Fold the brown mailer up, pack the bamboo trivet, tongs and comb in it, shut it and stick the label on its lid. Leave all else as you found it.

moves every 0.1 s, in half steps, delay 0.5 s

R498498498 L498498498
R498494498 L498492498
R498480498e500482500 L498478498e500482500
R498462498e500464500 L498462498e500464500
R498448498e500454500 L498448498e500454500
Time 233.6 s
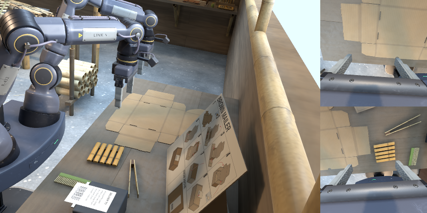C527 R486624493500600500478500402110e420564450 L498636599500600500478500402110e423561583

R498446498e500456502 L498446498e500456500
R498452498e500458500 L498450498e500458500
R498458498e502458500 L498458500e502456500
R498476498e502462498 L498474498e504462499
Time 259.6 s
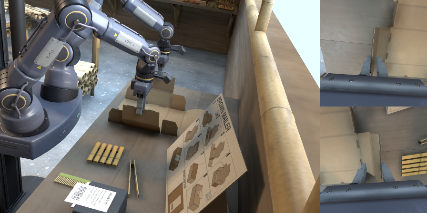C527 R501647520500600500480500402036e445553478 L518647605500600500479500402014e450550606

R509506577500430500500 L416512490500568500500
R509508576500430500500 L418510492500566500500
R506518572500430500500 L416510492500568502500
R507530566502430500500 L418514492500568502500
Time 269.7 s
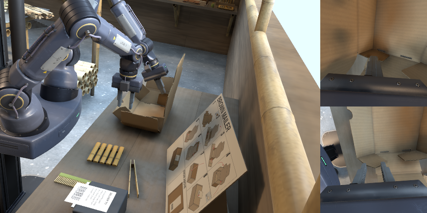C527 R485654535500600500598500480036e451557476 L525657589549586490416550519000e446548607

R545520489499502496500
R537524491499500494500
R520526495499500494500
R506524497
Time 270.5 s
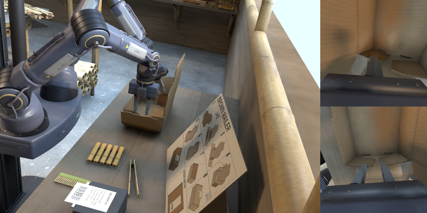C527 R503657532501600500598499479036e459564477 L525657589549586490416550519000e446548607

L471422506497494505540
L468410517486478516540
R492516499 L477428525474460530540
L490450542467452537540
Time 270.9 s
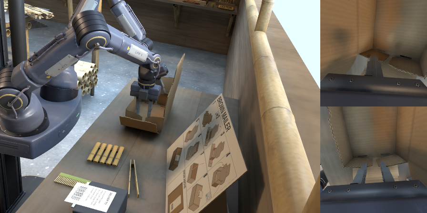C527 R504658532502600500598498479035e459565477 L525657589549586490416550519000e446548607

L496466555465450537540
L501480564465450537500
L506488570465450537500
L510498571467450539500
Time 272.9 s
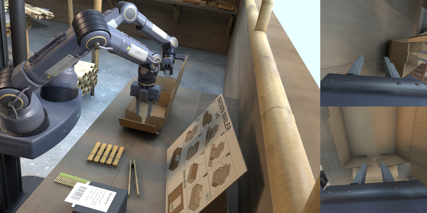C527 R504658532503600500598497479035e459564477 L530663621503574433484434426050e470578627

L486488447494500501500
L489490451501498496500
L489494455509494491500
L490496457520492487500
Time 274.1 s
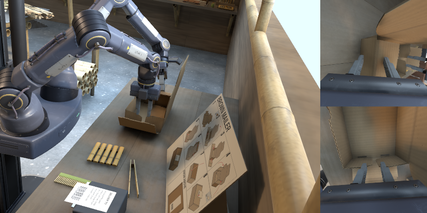C527 R504658532503600500598497479034e459564477 L524657589515576436484438423050e458560617

L498528500536498481500
L500526502530500482500
L501524506524500482500
L501516506515498490500
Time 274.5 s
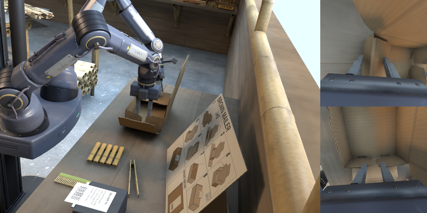C527 R504658532503600500598497479034e459564477 L523661586526587458481463409051e452553609

hold
L500502500502500500500
L498500500
L498500502500500500460
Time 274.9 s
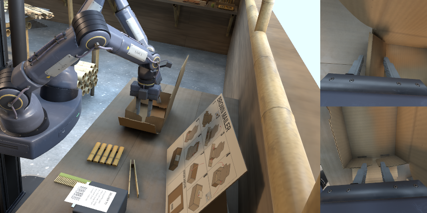C527 R504658532503600500598497479034e459564477 L523667586542590484479493403051e453550601

L499500510500500500460
L503500518500500500460
L502500516502500498460
hold
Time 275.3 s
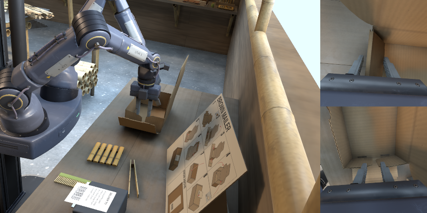C527 R504658532503600500598497479034e459564477 L523669586546588490479500402051e455551597

hold
hold
hold
hold
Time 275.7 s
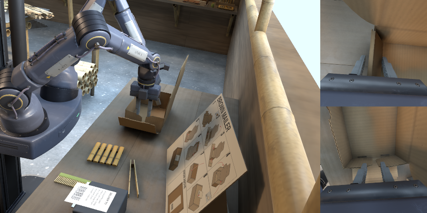C527 R504658532503600500598497479034e459564477 L523669587545588489479499402034e455551599

L500498498500498500495
L500500498500498500495
L499506496
L499514496
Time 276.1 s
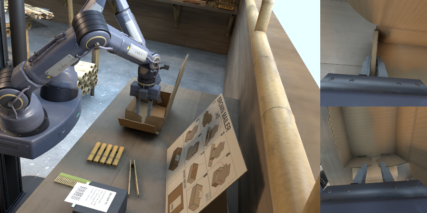C527 R504658532503600500598497479034e459564477 L523669589546588490479500402013e455551600

L499518496
L497524496
L497530496
L497530496
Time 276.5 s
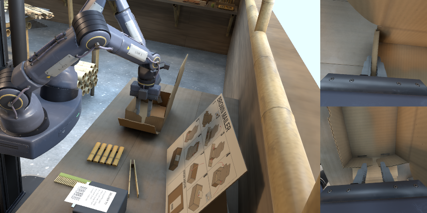C527 R504658532503600500598498479034e459565477 L523669589546588490479500402010e455551600

L497530496
L497536494
L497536494
L497536494
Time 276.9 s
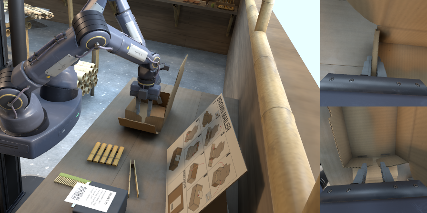C527 R504658533503600500598497479034e459565478 L524671589547588490479500402009e456552602

hold
L499532494500500498500
L499516494
L499500494
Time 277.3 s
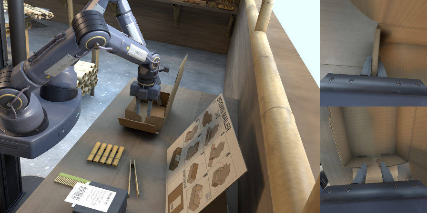C527 R504658532503600501598497478034e459565477 L524672589546588490479500402009e458553601

L499496494
hold
hold
L501494494
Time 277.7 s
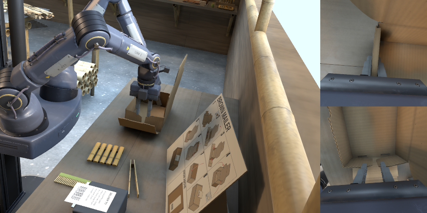C527 R504658532503600501598497478034e459565477 L523673589545589490479500402009e458553600

L501490494
L499490494
hold
L499496496
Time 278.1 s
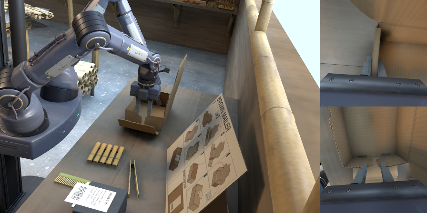C527 R504658532502600500598498479034e459565477 L523673589544589490479500402009e457553600

hold
L499502496
L499510496
L499516494
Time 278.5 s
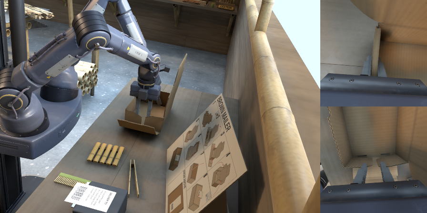C527 R504658532502600500598498479034e459565477 L523672589544589491479501402009e457552599

L499518494
L499524496
L499530496
L499534496
L499536496
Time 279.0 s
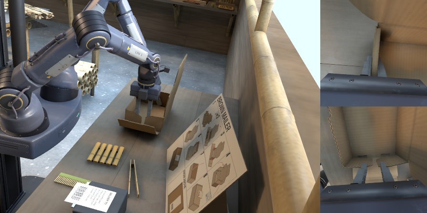C527 R504658532502600500598498479034e459565477 L523672589544589490479500402009e457553600

L499536496
hold
hold
hold
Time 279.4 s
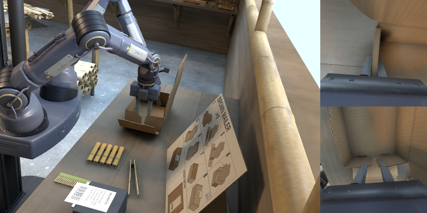C527 R504658532503600501598497479034e459565477 L523673589545589490479500402010e458553601

hold
L499532494
L499516494
L499498494
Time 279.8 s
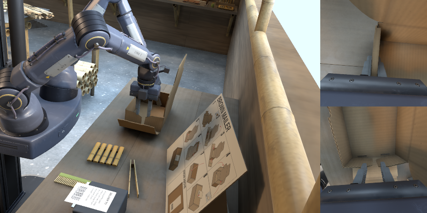C527 R504658532503600501598497479034e459565477 L523673589544589491479500402009e458554600

L501496494
L501496494
hold
hold
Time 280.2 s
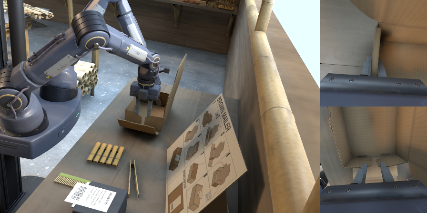C527 R504658532503600501598498479034e459565477 L523673589544589491479500402009e458554600

R490472497498500500516
R486432498500502500500
R485410496512522502500
R486424486523544507500
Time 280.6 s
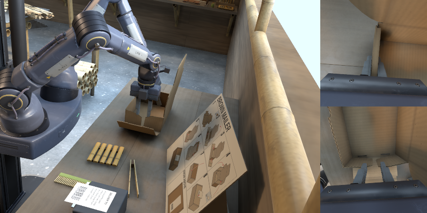C527 R504658532502600500598498479034e459565477 L523673589544589490479500402009e458553600

R489444463528556510500
R490460445530558510500
R490476433530560512500
R490488431530558512500
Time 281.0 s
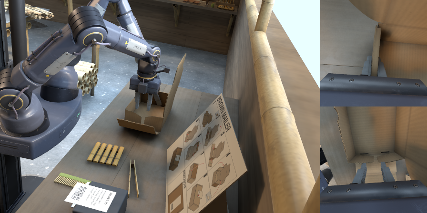C527 R502649532502600501597499477036e456562477 L524673589545589490478500402009e457553600

R491498426530558510500
R493506426528558510500
R498518428530558512500
R501530433530558512500
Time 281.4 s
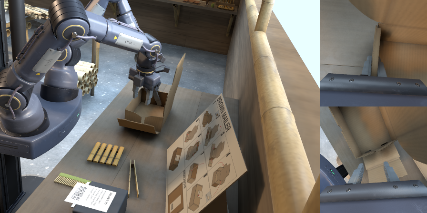C527 R501638524499598521580513442050e446556465 L523672589545589490478500402009e457553601

R503540439530558510500
R507548449528558510500
R509558464528558510500
R511566480528554510500
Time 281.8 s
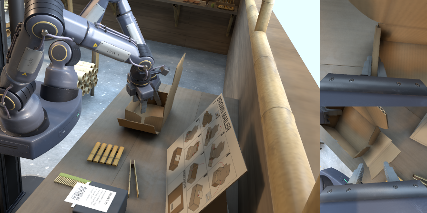C527 R499638509505591540548533419050e434553452 L523672589545589490478500402009e457553601

R516576500521542507500
R519578520515526504500
R517548548512512500500 L500500500
R516512568512504498500
